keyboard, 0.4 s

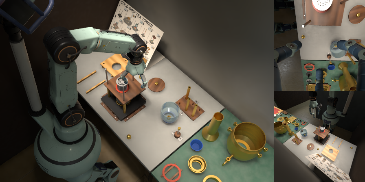R 1 1169 855, 0 100 0, 98 0 22, 80, tips 0 -48 147, 42 24 147, -42 24 146. Base. Camera 2256, 0 83 56, 100 -1 0

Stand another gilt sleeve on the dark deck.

> x1 B -2 -23 0.0
